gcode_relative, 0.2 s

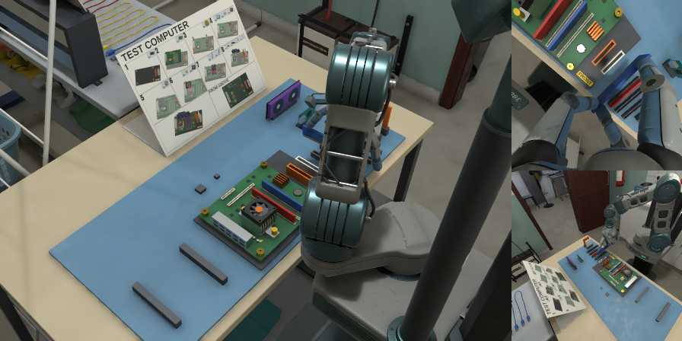R 317 -147 161, 7 -1 -100, 0 -100 1, 0, tips 0 -9 156, 98 0 155, 0 9 156, -98 0 156. Base. Camera -167 724 1070, 46 -52 -72, -75 -66 1

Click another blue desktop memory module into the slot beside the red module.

G91 G1 X1.6 Y51.6 Z6.7 A0.0 B1.3 C0.2 S0.0
